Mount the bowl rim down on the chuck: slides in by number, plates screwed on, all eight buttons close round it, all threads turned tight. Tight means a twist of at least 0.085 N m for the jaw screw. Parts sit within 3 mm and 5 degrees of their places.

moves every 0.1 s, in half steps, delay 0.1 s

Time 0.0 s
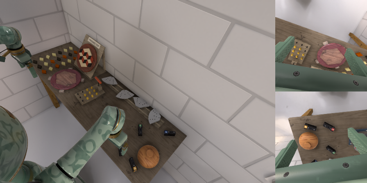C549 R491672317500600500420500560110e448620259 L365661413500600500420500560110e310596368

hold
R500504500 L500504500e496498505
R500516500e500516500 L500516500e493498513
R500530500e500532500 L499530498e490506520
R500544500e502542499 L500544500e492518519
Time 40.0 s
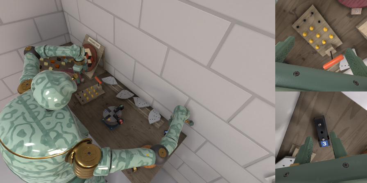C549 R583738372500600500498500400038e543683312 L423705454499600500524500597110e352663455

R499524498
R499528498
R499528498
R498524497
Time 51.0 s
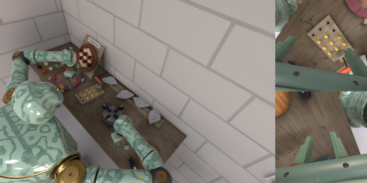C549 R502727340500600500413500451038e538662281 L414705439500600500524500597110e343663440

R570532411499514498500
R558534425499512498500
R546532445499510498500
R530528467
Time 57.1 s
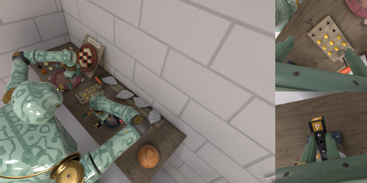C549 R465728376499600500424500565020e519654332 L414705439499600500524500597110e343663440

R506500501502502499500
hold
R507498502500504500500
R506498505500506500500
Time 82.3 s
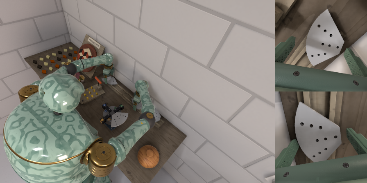C549 R528747428500600499449499414090e532684357 L465739488501600499531500595106e406682446

R500498500500500500490
R500498500502500499490
R499498498502500499490
hold
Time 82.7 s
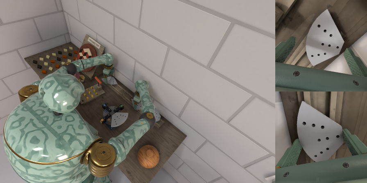C549 R528747429500600500449500414087e532684357 L465739488501600499531500595106e406682446

hold
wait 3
R499480498
R499458498
R494434495500502500500
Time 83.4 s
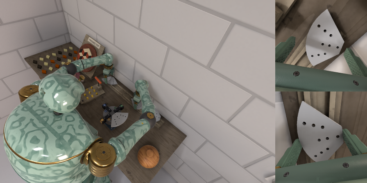C549 R528744429500600500449500414087e533683356 L465739488501600499531500595106e406682446

R481416489498504501500
R464406477498506501500
R445408464500510500500
R425430449500514500500
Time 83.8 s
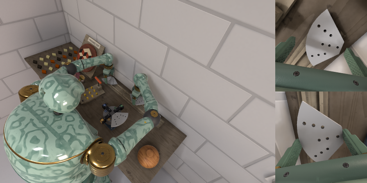C549 R522727425500600500446500416087e537674355 L465739488501600499531500595106e406682446

R411452440498516501500
R404470435498518501500
R407486435498518501500
R420500445498514501500
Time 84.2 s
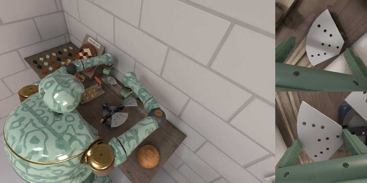C549 R504718413501600501436501423087e541665351 L465739488501600499531500595106e406682446

R437512458498510501500
R462520474498506501500
R481520489
R495512496
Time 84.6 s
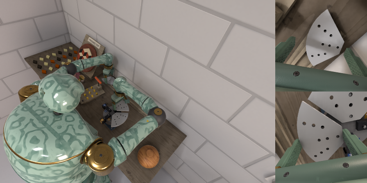C549 R493721405500600500431500427087e541663351 L465739488501600499531500595106e406682446

hold
R499498498
hold
hold
R500504500
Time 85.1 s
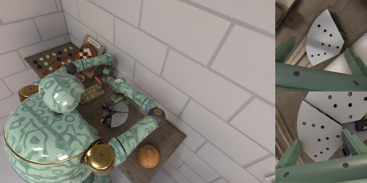C549 R492722405500600500431500427087e541664351 L465739488501600499531500595106e406682446

R500508500
R499510498
R499508498
hold
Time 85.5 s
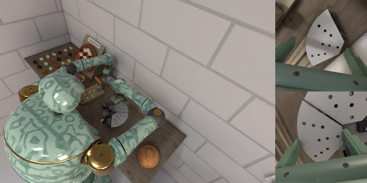C549 R492724405500600500431500427087e541665351 L465739488501600499531500595106e406682446

hold
hold
R499502498
R499506498
hold
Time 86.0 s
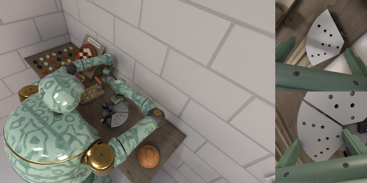C549 R492725405500600500431500428087e541666351 L465739488501600499531500595106e406682446

hold
R500500500500500500512 L504508502
R500498500 L508516507
R499482498 L506522505
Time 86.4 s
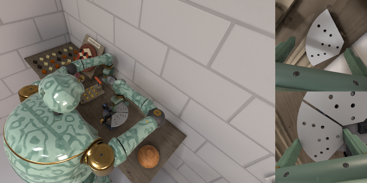C549 R492725405500600499431499428100e541666351 L465740488501600499532500595106e407682445

R503462498502504499500 L504522502
R522446499502512499500 L500518500
R547442499500524500507 L500512500500500500460
R579458497500540500500 L500508500500500500460
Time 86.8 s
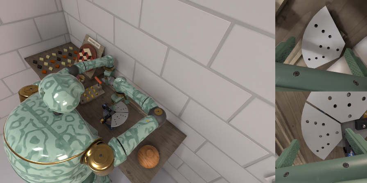C549 R494718405500600500428500430099e542661350 L466745489501600499532500595106e410684444

R603482496500552500500 L502502499500500500460
R613502496500556500500 L500500497500500500490
R614514498500558500500 L499500498500500500490
R613522496500558500500 L499500498500500500490
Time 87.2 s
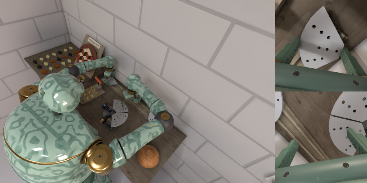C549 R515713405500600500408500460106e548657340 L467746489501600499531500595087e410685444

R612528497500556500500
R609538497499554498500
R604546498499552498500
R594556498502548499500
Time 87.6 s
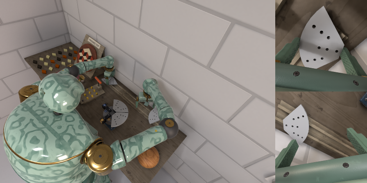C549 R539720404499600499400499501106e552660333 L467746489501600499531500595087e410685444

R582566498502542499500
R554568498500528497500
R528562501500514497500
R510546500502506499500
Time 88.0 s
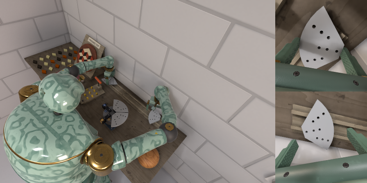C549 R557733404499600499405500532106e553668332 L467746489501600499531501595087e410685444

R502528499
R498512501
hold
hold
